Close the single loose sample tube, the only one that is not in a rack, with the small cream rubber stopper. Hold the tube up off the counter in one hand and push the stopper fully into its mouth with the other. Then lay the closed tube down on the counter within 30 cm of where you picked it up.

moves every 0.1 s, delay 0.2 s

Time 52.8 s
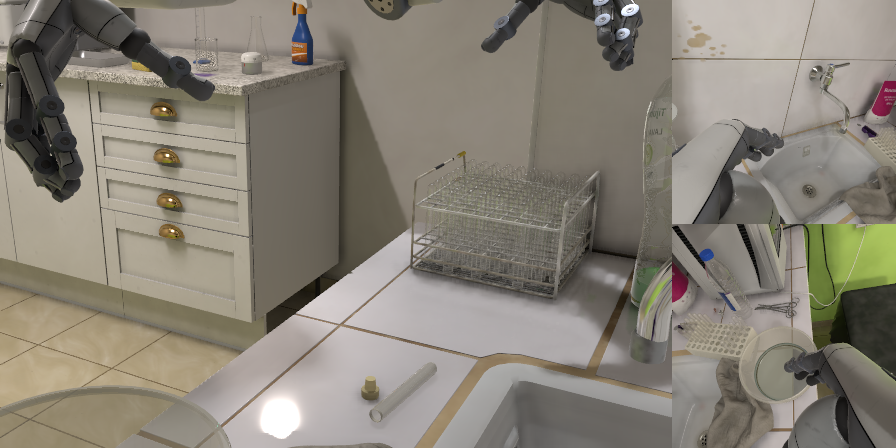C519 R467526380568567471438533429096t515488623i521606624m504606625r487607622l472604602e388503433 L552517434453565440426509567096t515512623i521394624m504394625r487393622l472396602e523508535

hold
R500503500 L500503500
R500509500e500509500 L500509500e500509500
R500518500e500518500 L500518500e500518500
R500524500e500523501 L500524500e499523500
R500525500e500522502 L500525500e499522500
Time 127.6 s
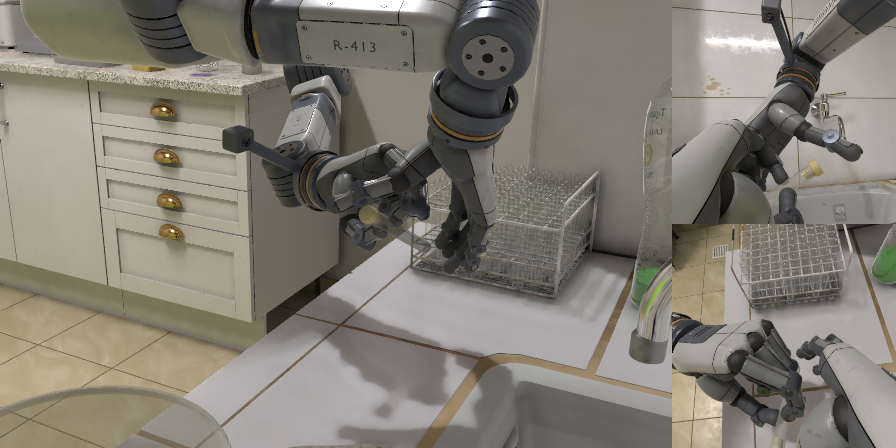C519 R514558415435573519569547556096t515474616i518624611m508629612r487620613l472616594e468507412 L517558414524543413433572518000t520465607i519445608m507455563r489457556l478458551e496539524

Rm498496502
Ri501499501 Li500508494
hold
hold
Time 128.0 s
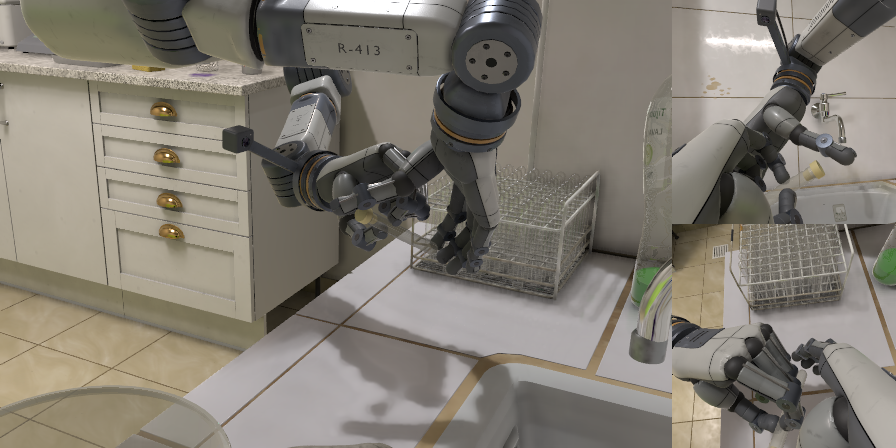C519 R514559416435573519568547556096t515474616i521619615m504620617r487620613l472616594e469508413 L517558414523543413433572518001t519466607i520445608m507455563r489457556l478458551e496539524

R507492497t500506504i500490507m500490507r500489507l500490508 L493508503
R511484494500500499500t500512507i500488508m500489508r500488508 L488516505e498501499
R504483487500503496500t500509505i500494504m500497502r500494504l500496503 L492516506504500502500e503500502
R493486478501507493500t500505501i500496501m500499500r500496502l500498501 L500512505510500504500e504501508
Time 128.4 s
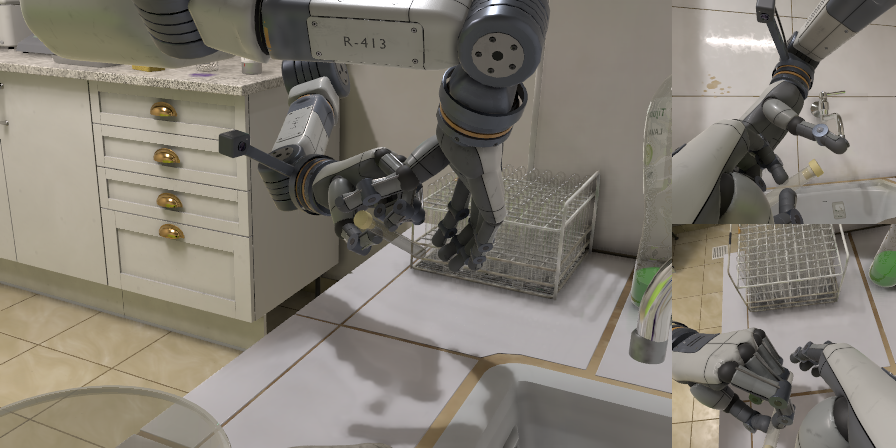C519 R516556415435573519569546556096t515477618i521615620m504615621r487615617l472610598e470507413 L515560414524543413433572518001t519466607i519445608m507455563r489457556l478458551e495539524

R483487470501511490500t500503501i500497501m500497501e463501476 L505510505514501506500
R477488467501512489500e455502475 L509510507516501507500
R475488466502512488500t500502501l499502499 L511510507517501507500
R475488467502512488500t500501501 L512510507517501508500
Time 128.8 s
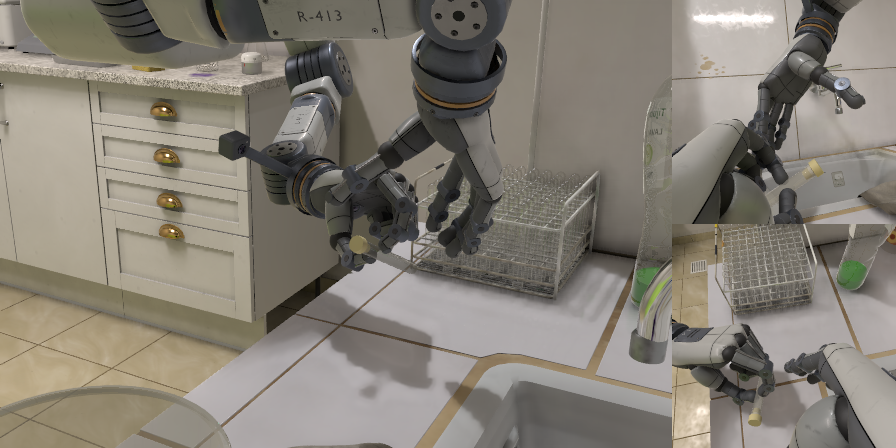C519 R513550405447580527580537547096t515486622i521604625m504610623r487608621l473603603e463505407 L515566417519558421428564529001t519466607i519445608m507455563r489457556l478458551e496540527

R474487465501513488500 L513510507517501508500
R475488466501512488500 L511511507517501508500e520490497
R476489468501512489500 L512512506518501508500
R478490470501511490500 L513513507518501508500t500492496
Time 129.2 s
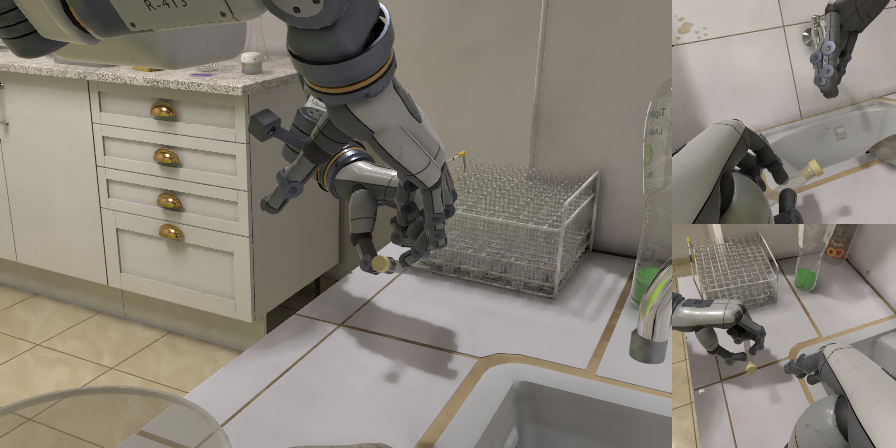C519 R502545391468588536593521532096t515487623i521604625m504608624r487608621l472606601e444505400 L520571421510577437422546544001t519466607i519445608m507455563r489457556l478458551e500539530

R481492474501509491500 L511512507518502508500
R484493478501508492500 L511512507518502508500t500491495i502509494
R487494483501506494500 L512512506517501507500t500489494i502510493
R490496487501505496500 L511511505516500507500i502511493
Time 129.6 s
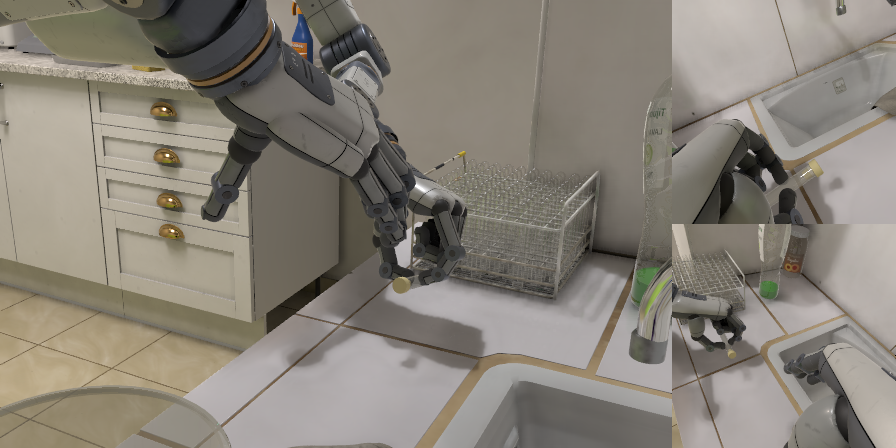C519 R494541379488591541598505518096t515487623i521604625m504608624r487608621l472606601e431503398 L524577424499591459420523555001t519466607i519445608m507455563r489457556l478458551e509534526

R495498493 L508511504514500505500t500490495
L506513503512501503500t500493497i500508495
R500500500 L504515502510501499500
R500500500500500500500 L502515500508500497500
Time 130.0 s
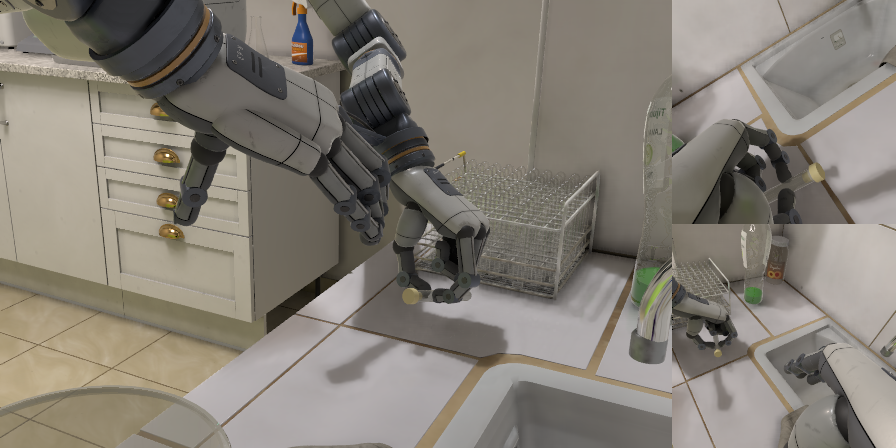C519 R491539374495591542599500512096t515487623i521604625m504608624r487608621l472606601e427502398 L528582427490598481419503558000t518465607i523445608m507455563r489457556l478458551e513529520

L500513500505500496500i499508495e497497489
L500510500504500497500e500496492
L500505500e501497495
L500502500
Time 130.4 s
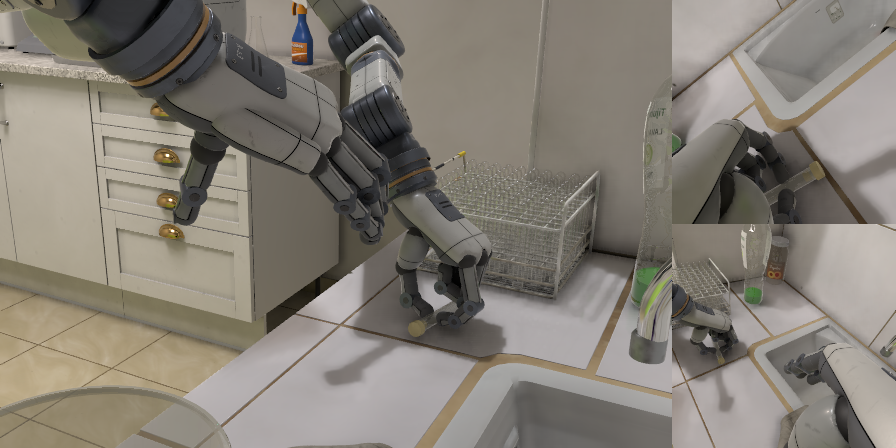C519 R491539374495591542599500512096t515487623i521604625m504608624r487608621l472606601e427502398 L529588428493599491419500559001t518466607i519445608m507455563r489457556l478458551e512527515

hold
hold
Lt501496498i501504498
Lt500500501i500501500
Lt500502500i500498500e503497499
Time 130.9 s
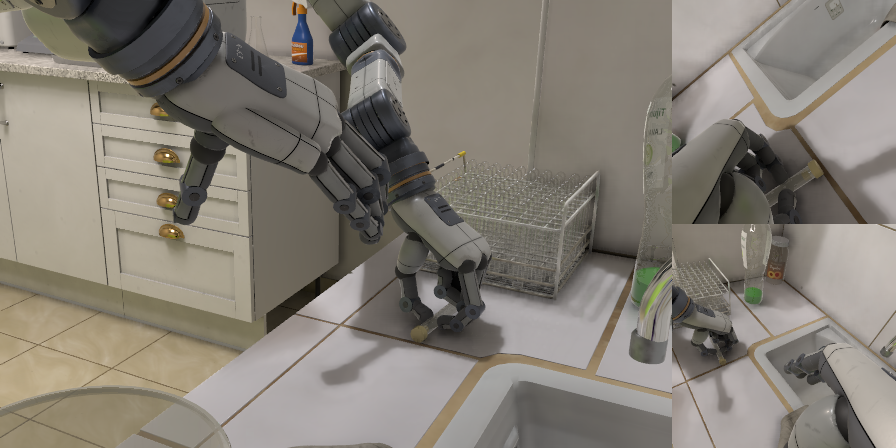C519 R491539374495591542599500512096t515487623i521604625m504608624r487608621l472606601e427502398 L529589428494600492419500559001t518466607i519445608m507455563r489457556l478458551e513526513

Lt500504500i499496500
Lt499510499i499487499m500501503r500501502l500501501
Lt498513499i498485499m500501506r500502505l501503503
Lt499506500i499490500m500500506r500501504l500501504
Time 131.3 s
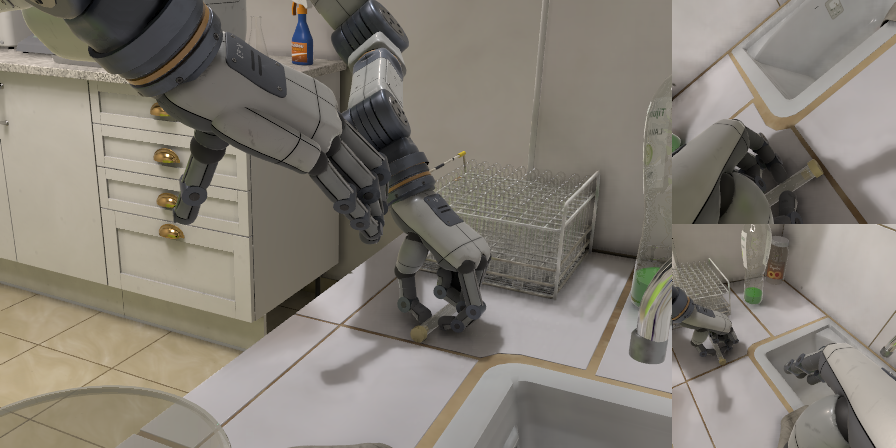C519 R491539374495591542599500512096t515487623i521604625m504608624r487608621l472606601e427502398 L529589428494600492419499559004t519468607i518443608m507455563r489457556l478458551e513526513

Lm500500506r501503504l501502504
Lt500498500m500501505r501502504l501501505
L500499500i500501500m500501504
Lr500500502e505496499
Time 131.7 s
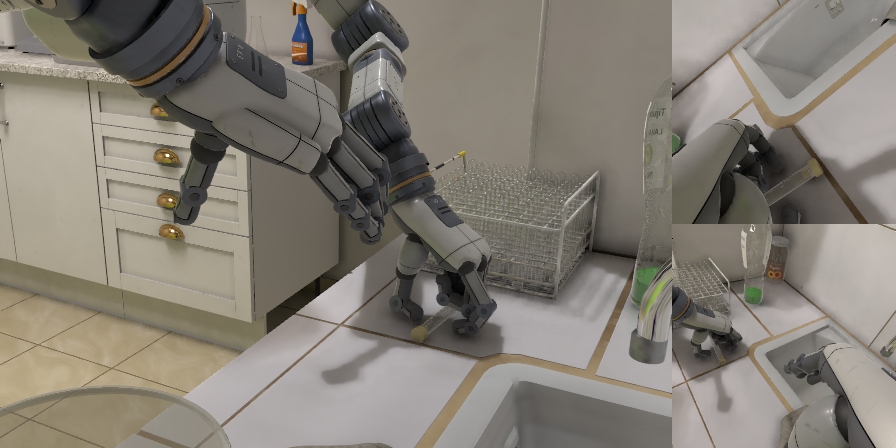C519 R491539374495591542599500512096t515487623i521604625m504608624r487608621l472606601e427502398 L529589428494600493419499559020t517478607i517429608m507456570r490459561l478460555e513526513

Lr500500502l500500502
L500497500
R500500500 L500491500m500500501r500499501e506496501
L500484501e509494502
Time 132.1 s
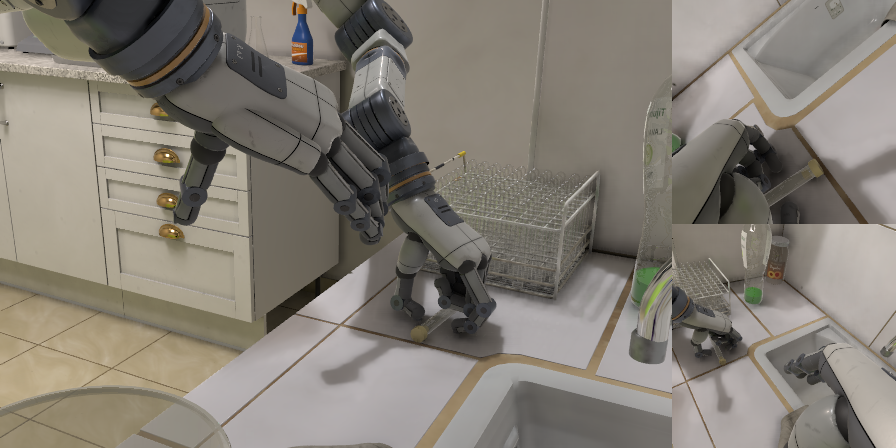C519 R491539374495591542599500512096t515487623i521604625m504608624r487608621l472606601e427502398 L529589428494600492419500559018t517477606i517430608m507457574r490460564l479461559e515525513

L499477501
L498472503498500502500
L496469506493500505500
L495466509489500508500
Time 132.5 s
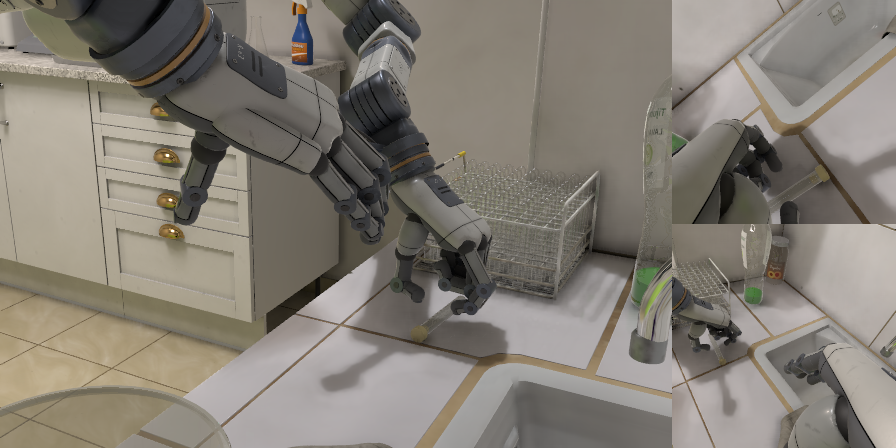C519 R491539374495591542599500512096t515487623i521604625m504608624r487608621l472606601e427502398 L529582428494600492419500559018t517476606i517430608m507457574r491460565l479461560e518523514

L494465510488500509500
L494468509490500508500e511497523
L495473507492500507500e509497518
L497481505494500505500e506498512
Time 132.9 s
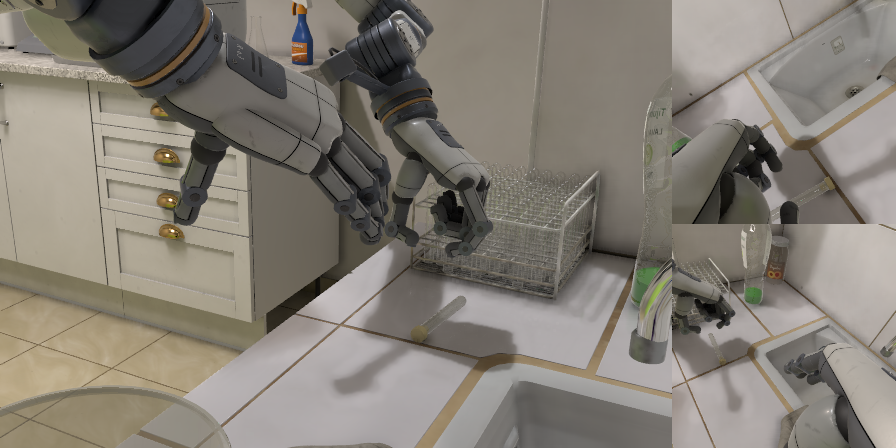C519 R491539374495591542599500512096t515487623i521604625m504608624r487608621l472606601e427502398 L526568431485596478419500559018t517476606i517430608m507457574r491460565l479461560e523523524

hold
L499498500
L500500499500500500500
hold
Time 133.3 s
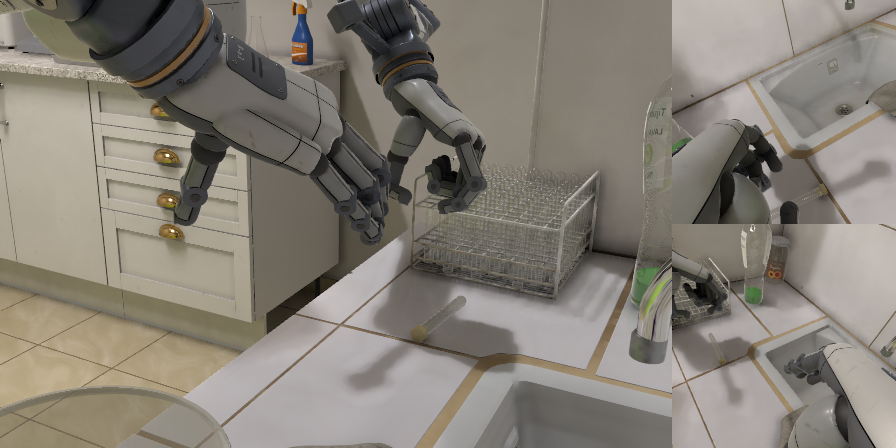C519 R491539375495591542599500512096t515487623i521604625m504608624r487608621l472606601e427502398 L524559433478593470419500559018t517476606i517430608m507457574r491460565l479461560e526522530

hold
hold
hold
hold
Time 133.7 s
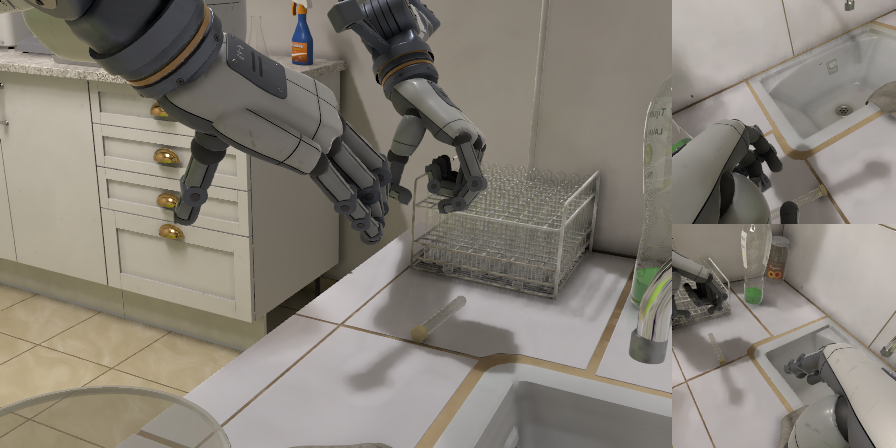C519 R491539374495591542599500512096t515487623i521604625m504608624r487608621l472606601e427502398 L524559433478593470419500559018t517476606i517430608m507457574r491460565l479461560e526522530

hold
hold
hold
hold
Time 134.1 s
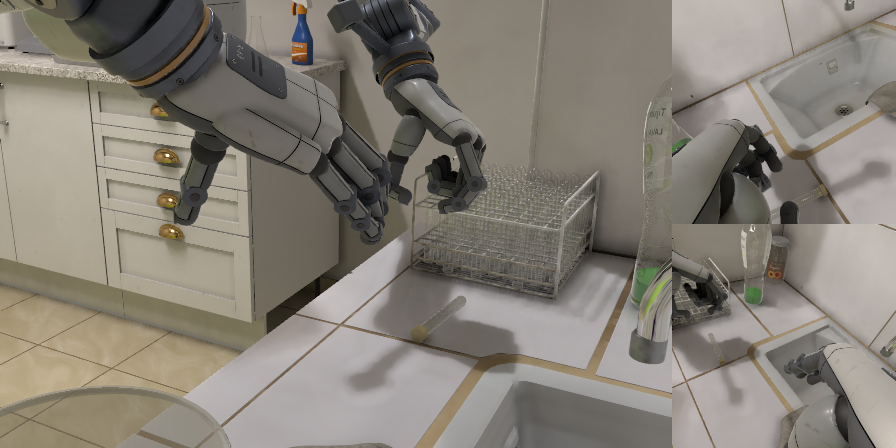C519 R491539374495591542599500512096t515487623i521604625m504608624r487608621l472606601e427502398 L524559433478593470419500559018t517476606i517430608m507457574r491460565l479461560e526522530

done
